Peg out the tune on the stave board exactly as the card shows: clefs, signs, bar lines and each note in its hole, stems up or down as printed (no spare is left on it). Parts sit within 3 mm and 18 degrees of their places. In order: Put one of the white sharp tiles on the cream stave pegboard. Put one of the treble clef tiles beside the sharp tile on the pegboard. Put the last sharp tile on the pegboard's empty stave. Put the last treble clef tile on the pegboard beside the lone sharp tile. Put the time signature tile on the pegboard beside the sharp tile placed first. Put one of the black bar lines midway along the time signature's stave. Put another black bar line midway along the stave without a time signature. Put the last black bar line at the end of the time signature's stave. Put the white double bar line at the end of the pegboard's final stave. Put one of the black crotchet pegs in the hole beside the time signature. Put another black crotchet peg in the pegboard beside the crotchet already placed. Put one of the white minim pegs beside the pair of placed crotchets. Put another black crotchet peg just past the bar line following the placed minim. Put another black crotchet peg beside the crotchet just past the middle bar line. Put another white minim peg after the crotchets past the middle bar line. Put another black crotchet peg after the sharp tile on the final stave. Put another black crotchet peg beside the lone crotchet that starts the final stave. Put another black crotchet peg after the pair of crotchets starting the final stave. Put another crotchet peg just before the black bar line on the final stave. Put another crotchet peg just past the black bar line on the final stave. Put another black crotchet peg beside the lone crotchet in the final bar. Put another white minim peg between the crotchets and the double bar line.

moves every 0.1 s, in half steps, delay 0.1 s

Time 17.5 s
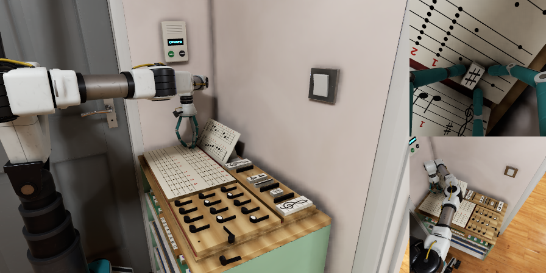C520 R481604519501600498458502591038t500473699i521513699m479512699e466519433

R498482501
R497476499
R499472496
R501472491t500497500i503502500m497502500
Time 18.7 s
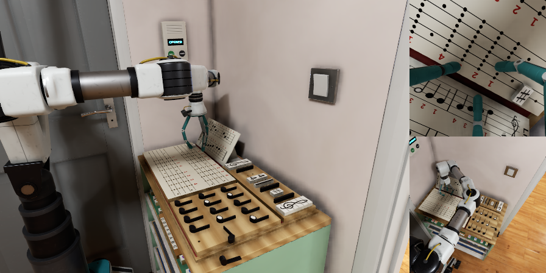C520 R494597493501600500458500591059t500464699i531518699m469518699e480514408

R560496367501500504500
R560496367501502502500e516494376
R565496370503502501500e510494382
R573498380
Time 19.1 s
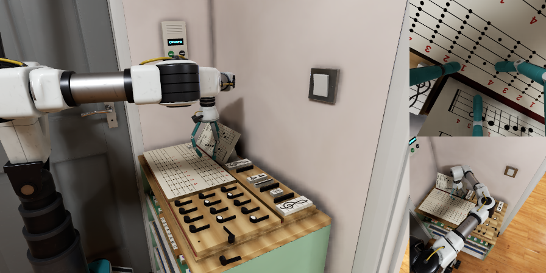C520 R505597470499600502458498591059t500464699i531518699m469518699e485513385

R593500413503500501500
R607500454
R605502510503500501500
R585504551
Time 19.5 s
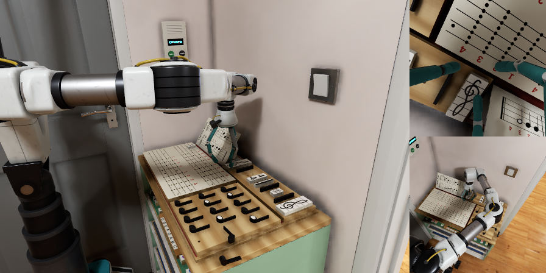C520 R521597456498600503459496591059t500464699i531518699m469518699e486513373

R553506566
R523506560500500500500
R504504537
R498502518
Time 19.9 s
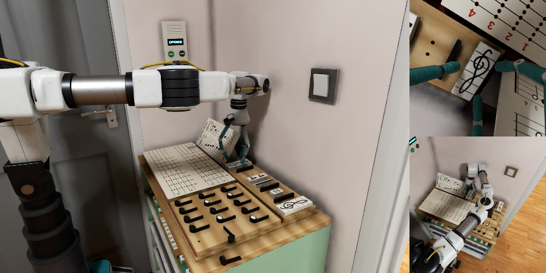C520 R530599466497600504459495591059t500464699i531518699m469518699e485516387

hold
hold
hold
R497506499
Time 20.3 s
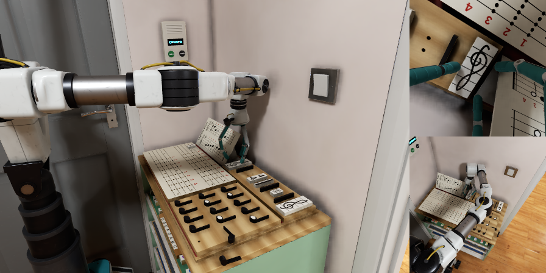C520 R530599467497600504459495591059t500464699i531518699m469518699e485516389

R497514499
R497522499502500499500
R498524501
R498520501
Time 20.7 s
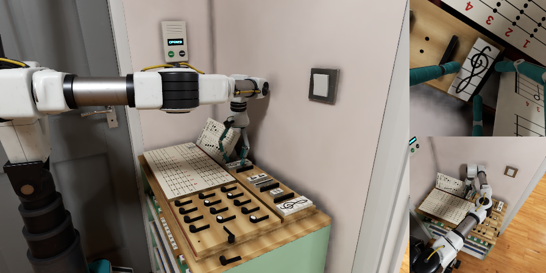C520 R530602467498600505459495591059t500464699i531518699m469518699e485517389

R496514501
hold
R496502501
hold
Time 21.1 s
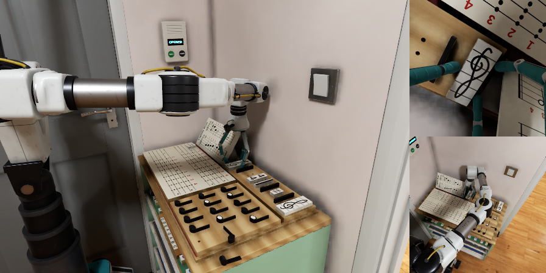C520 R530605467498600505459495591059t500464699i531518699m469518699e485519389

Rt500503500i498499500m502499500
Rt500505500i496498500m504498500
hold
Rt500505500i496498500m504498500
Rt500501500i499499500m501499500
Rt500507498i491495498m508495498
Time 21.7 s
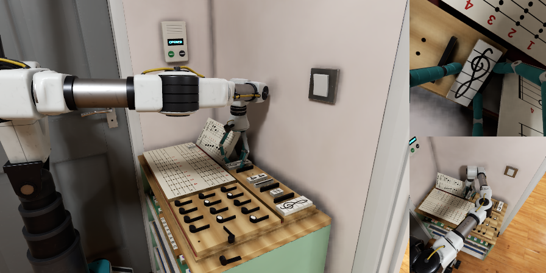C520 R530605467498600505459495591051t500467700i527516700m473516699e485519389

Rt500514496i484490495m516490495
Rt500518496i480488494m520488494
Rt500518496i487489496m513489496
R498490501t500520495i492488497m508488497
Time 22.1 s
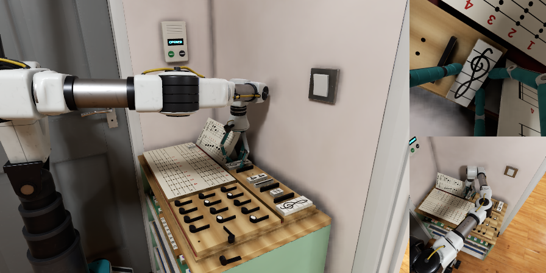C520 R530605467498600505459495591036t500468699i515514697m485514697e485519389

R498484501t500519496i497487498m504487498
R496472501t500518496i498487498m502487498
R496464501t500517496i499487498m501487498
R496462501t500516497i501488499m499488499
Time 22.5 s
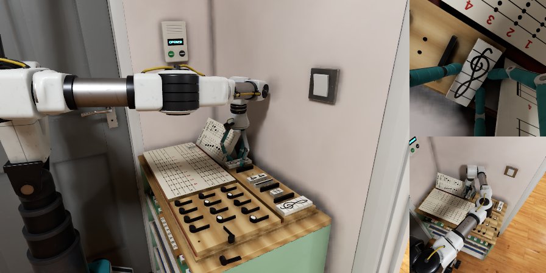C520 R530602467498600505459495591036t500468699i515513697m485513697e485518388

R498466501i502488499m498488499
R497476499t500516497i503488499m497488499
R498486501i503489499m497489499
Rt500516496i504490499m496490499
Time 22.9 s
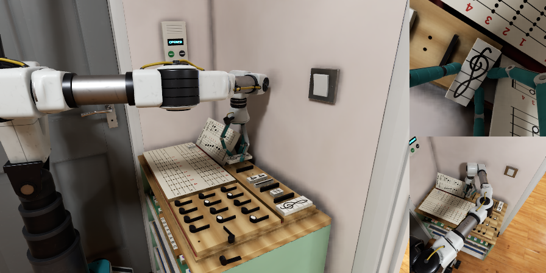C520 R530598467498600505459494591037t500467699i516512698m484512698e485516388

hold
Rt500516497
Rt500519496i501488499m499488499
R497496497t500521495i499486498m501486498
R497496492i500485498m501485498
R495494479i501486498m499486498
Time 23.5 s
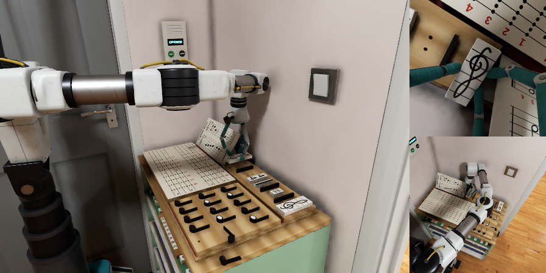C520 R530597467498600505459495591036t500467699i516512697m484512697e485515388

R487492456t500520495i502487498m498487498
R464490440
R430490433497500499500t500519496i502488499m498488499
R399490459i490492497m509492497
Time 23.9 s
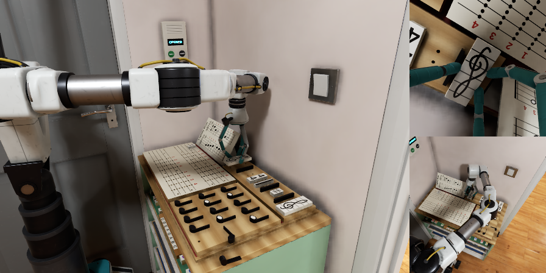C520 R527596460498600505459495591036t500466699i516511697m484511697e486515380

R385492504t500521496i489491496m511492496
R387494552t500520496i490491496m510491496
R400496590t500517496i494490497m506490497
R412498611498500501500t500512498i500491499m500491499e498496592
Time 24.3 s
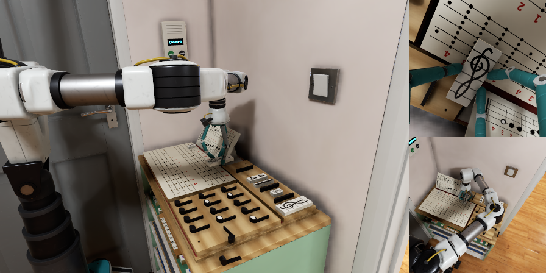C520 R509596461499600504459496591034t500468699i514514697m486514697e486513371

R419498621t500509498i503494500m496494500
R422498622t500508499i506495501m494496501
R422498622t500507499i507497501m493497501
R424498622500500500500
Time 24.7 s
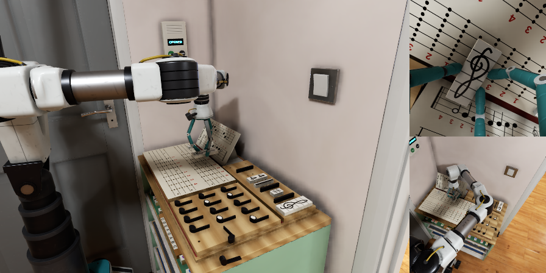C520 R496596481499600503459497591038t500467700i516514698m483514698e485512389

R424498622t500508498i501495499m499495499
R424498622499500498500t500512497i494493498m505494498
R424498622t500517496i488490496m512490496
R424498617499500498500t500519495i487489495m513489495
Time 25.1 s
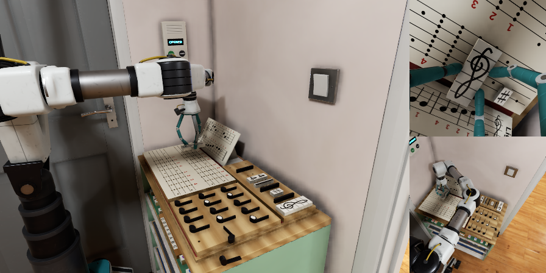C520 R483596501499600502459497591040t500468699i518514698m482514698e480513409

R429502612i488488495
R438506596t500516497i496490498m504490498
R452510574t500512497i500493499m500493499
R468512547t500510498i503495500m497495500
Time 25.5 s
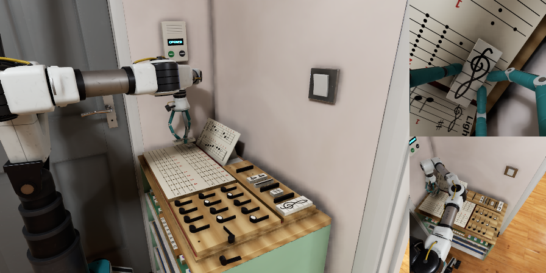C520 R472596520499600502459498591033t500468699i512514697m488514696e470514428

R483514525t500508499i505496501m495496501
R493512511t500507499i506496501m494496501
R497510503i505496501
Rt500506499i503496500m497496500
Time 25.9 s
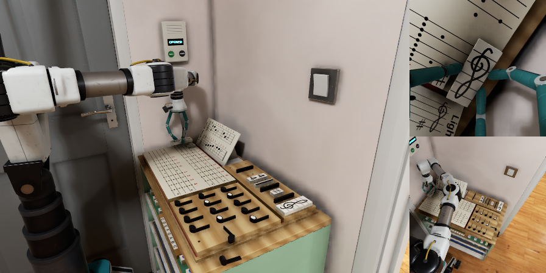C520 R469599524499600502459498591037t500468699i516515698m484515697e465516434

Rt500509499i498495499m502495499
Rt500511498i494493498m506494498
Rt500512497i493493497m507493497
Rt500511498i496495499m504495499
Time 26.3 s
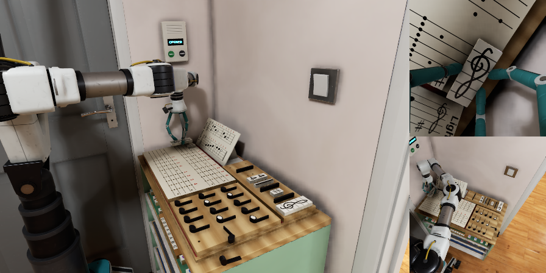C520 R469600524499600502459498591037t500468700i515515698m485515697e465516434

Rt500508498i500497499m500497500
Rt500506499i502497500m498498500
R499500498497500499500t500505499i503498500m497498500
R501500497i500497500m500497500
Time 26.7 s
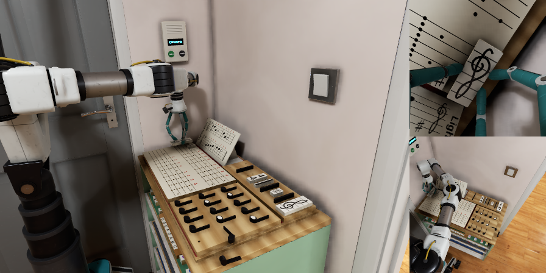C520 R469600524499600502459498591038t500469699i516516697m484516697e465516434

R501502497496500499500t500508499i496495499m504495499
R499504498t500510498i492493498m508493498
R497506499t500512497i497491498m503491498
R497506499t500509498i501493500m499493500
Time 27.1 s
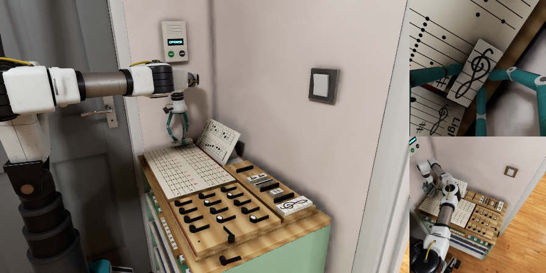C520 R469600524499600500459500591036t500469699i514516697m486515697e465517435

R497508499t500507499i505495501m495496501
R497512499t500506499i506497501m493497501
R497514499t500505499i507497501m493498501
R498514501t500504499i506498500
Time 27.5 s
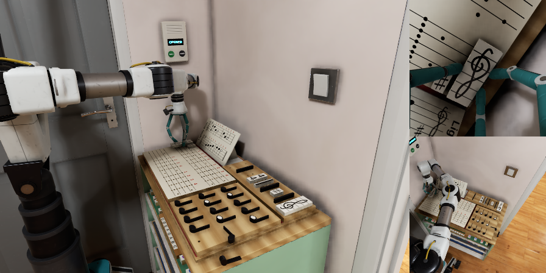C520 R469602524499600500459500591040t500468699i517516698m482515698e464518435

R498508501t500506499i500495499m501496499
Rt500510498i491492497m509493497
Rt500516496i484489494m516490494
Rt500518495i483489494m516489494
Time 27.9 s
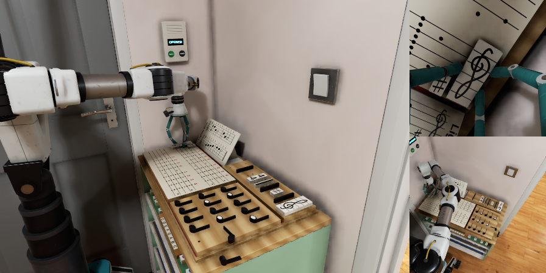C520 R469604524499600500459500591039t500468699i518515698m483515698e464519435

Rt500519496i488489496m511490497
Rt500515497i499492500m500492500
Rt500508499i500496500m500496500
Rt500499500i500500499m500500499
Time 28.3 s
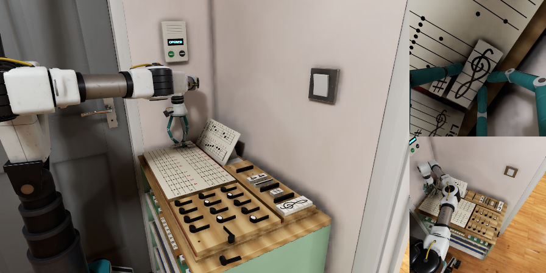C520 R469604524499600500459500591033t500469699i511515697m489515697e464519435

Rt500499500i500500499m500500499
Rt500498499i501500499m499500499
Rt500499500i502500500m498501500
Rt500498500i503501500m497501500
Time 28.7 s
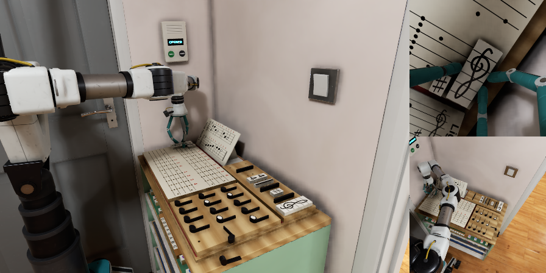C520 R469604524499600500459500591036t500466699i512516696m488516696e464519435

Rt500493500i514504502m486504502
Rt500494500i515503503m485503503
Rt500498501i514502503m486502503
Rt500502500i508500501m492500501
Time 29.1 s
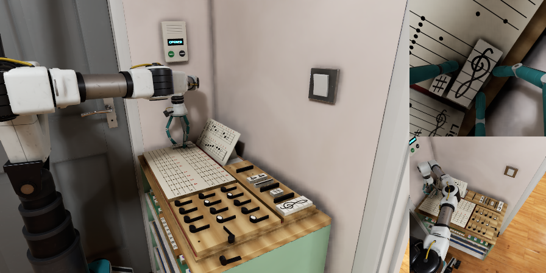C520 R469604524499600500459500591056t500460699i526519698m474519698e464519435

Rt500503500i504499501m496499501
R497494499
R497486499
R497478499
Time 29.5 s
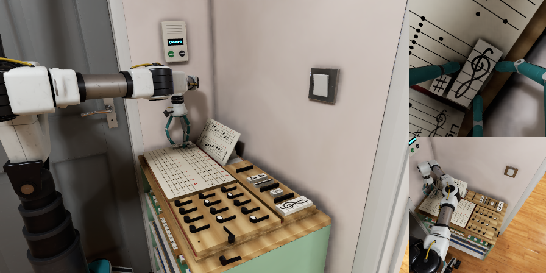C520 R469604524499600500459500591060t500463699i531518700m469518700e464519435

R499474498m499500500
R501472496i501500500
R509474484t500505500i495497500m505497500
R520478467t500511500m509495500
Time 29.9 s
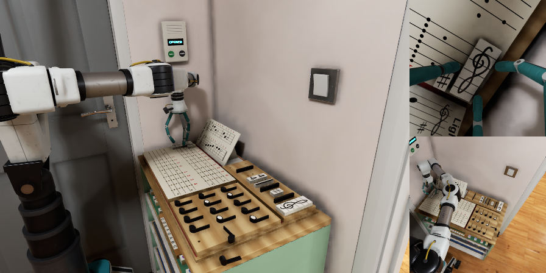C520 R469600523500600500459500591060t500463699i531518700m468518700e465517435

R537484443m505497500
R555490420t500505500i495497500m505497500
R567496401t500501499i496498499m503498499
R572498390t500507498i490494497m511494497
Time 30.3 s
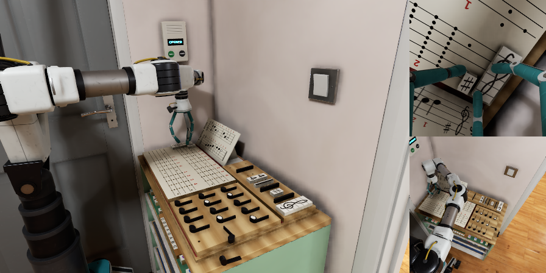C520 R477597513500600500459500591043t500474699i525514700m476514700e471514426

R574498385t500501500i498499500m501499500
R574498385t500505499i493496498m507496498
R576498385t500496502i503502502m495503502
R576498385t500497501
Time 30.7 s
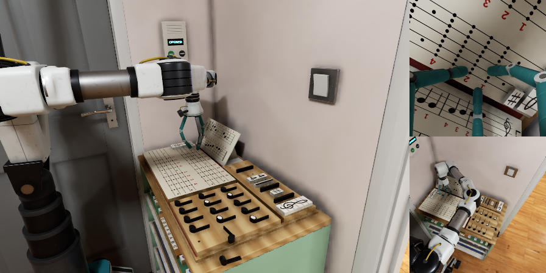C520 R490597494500600501459499591030t500478698i518511698m483510698e480513408

R577496386
R575496387i502501500
R575496387
R577498386
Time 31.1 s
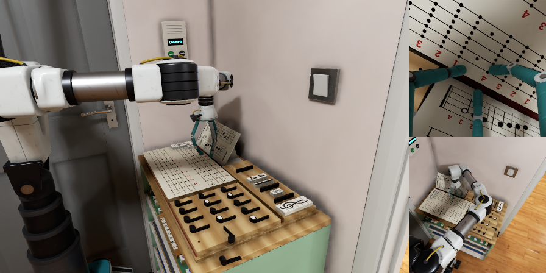C520 R503597474499600501459499591039t500474700i522513700m478513700e485513390

R578498388
R580498390
R582496393e499496430
R586496394
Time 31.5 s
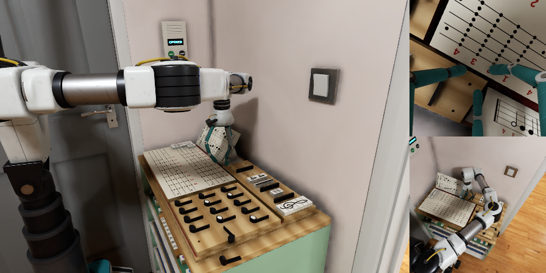C520 R517597455499600501459499591039t500474700i522513699m478513700e486513374

R587496396
R589496397
R590498399
R592500398
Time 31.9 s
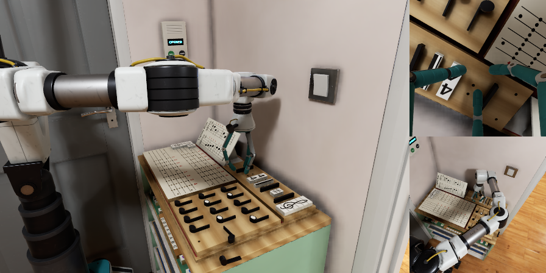C520 R533597437499600500459499591039t500474700i522513699m478513700e485513363

R589502401
R582502408
R569504423
R550506442
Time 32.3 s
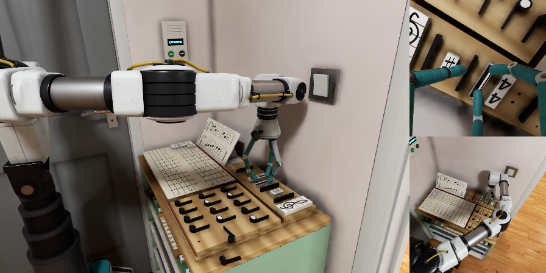C520 R548598421499600500459499591039t500474700i522513699m478513700e485514359

R530506464
R513504483
hold
hold
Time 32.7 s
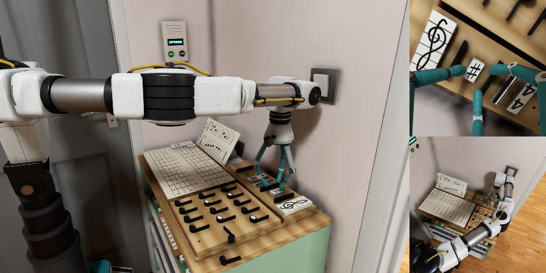C520 R554599414499600500459499591039t500474700i522513699m478513700e484515359

hold
R498496501499502498500
hold
R496500501
R496508499
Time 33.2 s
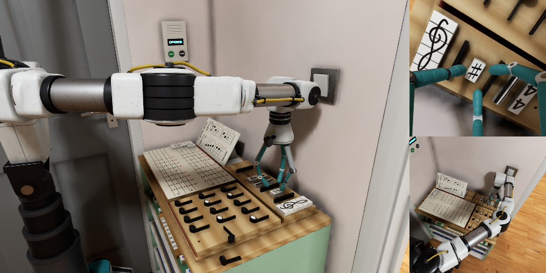C520 R554599414500600500459500591039t500474700i522513699m478513700e484515359

R496518499
R496524499
R496524501
R496518501
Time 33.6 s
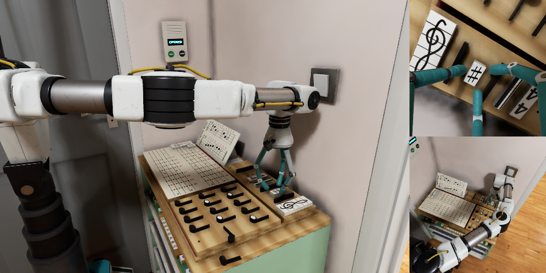C520 R554603414500600500459500591039t500474700i522513699m478513700e484516358

R496510501
hold
hold
Rt500503500i498499500m503498500
